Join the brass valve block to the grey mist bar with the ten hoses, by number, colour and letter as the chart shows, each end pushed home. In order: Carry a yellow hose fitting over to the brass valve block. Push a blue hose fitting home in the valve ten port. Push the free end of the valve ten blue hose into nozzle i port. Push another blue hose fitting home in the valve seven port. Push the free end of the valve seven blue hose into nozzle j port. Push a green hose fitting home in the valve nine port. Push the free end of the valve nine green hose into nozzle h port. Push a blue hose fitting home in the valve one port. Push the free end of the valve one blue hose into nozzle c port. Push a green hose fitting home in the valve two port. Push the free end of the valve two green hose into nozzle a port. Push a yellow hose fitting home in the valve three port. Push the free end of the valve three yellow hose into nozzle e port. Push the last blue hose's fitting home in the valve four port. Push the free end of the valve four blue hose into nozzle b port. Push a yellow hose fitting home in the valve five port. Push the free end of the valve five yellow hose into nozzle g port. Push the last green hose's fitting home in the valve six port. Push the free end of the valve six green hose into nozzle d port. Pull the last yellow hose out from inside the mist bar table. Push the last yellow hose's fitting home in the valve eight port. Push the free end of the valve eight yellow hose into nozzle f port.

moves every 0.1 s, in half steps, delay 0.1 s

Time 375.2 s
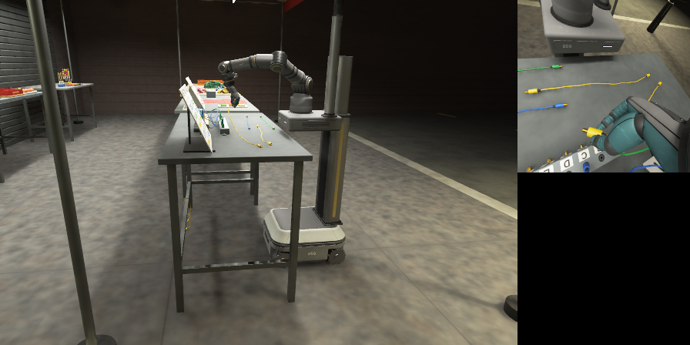C518 R463560739483587547564546438003t513528604i513549605m506538553e523499704

R421488500469550548500i503480491
R421490500471550548500t503519492e496488516
R421492498471550548500e498490512
R421492498471552548500e501492506
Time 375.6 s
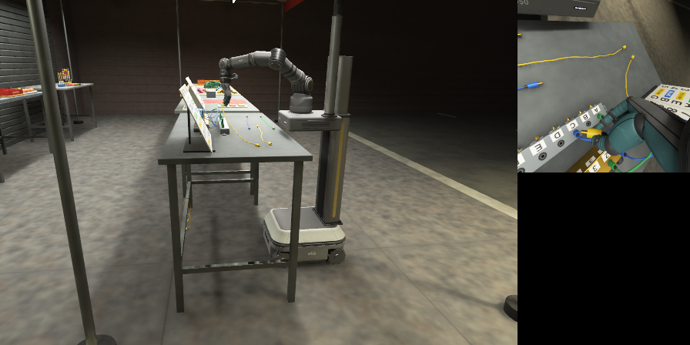C518 R449558738471588538528546416002t512529604i516548606m506538553e521496708

R421494498471552548500e503492505
R421496498470550550500e504494503
R421500498470550550500t505519493
R419506498470550550500
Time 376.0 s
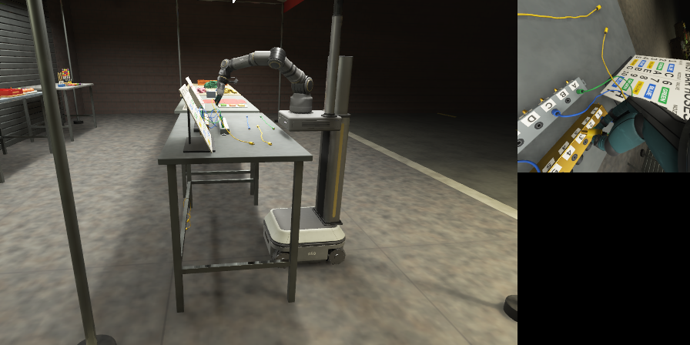C518 R436557737460585534494534406002t512529604i516549606m506538553e521495709

R419516498471550548500
R424544497471550548500t506519493
R434572498471548544500e480542487
R453590501479538535500
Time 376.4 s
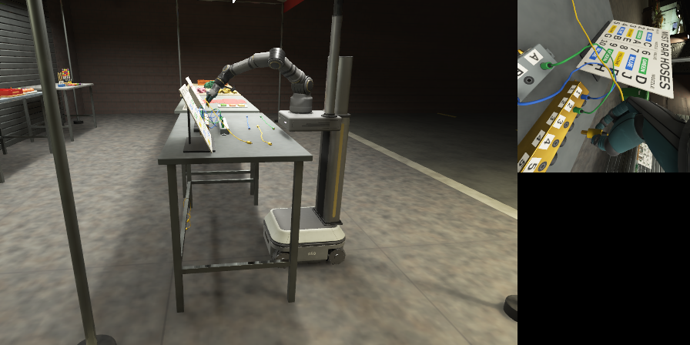C518 R425558737449579533466516407002t512529604i516548606m506538553e521496709

R475590502487526522500t502519493i502479491
R491572503
R500552502
R500530502t502514495i503484494
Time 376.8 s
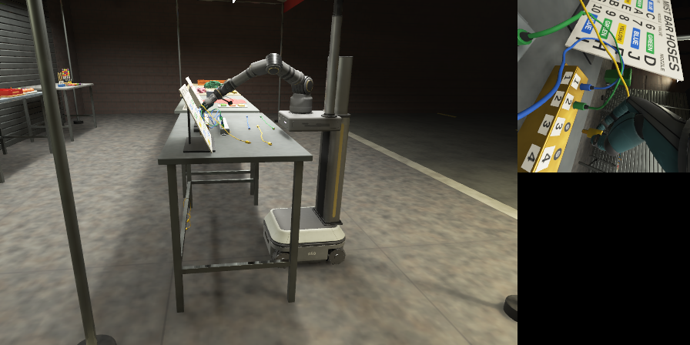C518 R417571737442574534447498415003t512528604i513548606m506538553e517503707

Rt501510497i502489496
hold
hold
hold
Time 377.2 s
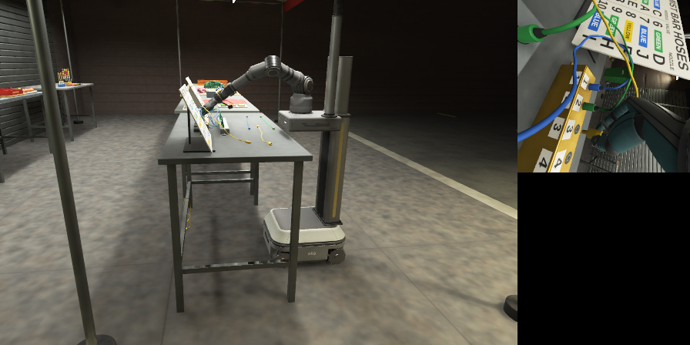C518 R417575737441573535446497416003t512527604i514548606m506538553e516505707

hold
hold
R502504502494500501500
R502508502488500502500
R501512504488500502500
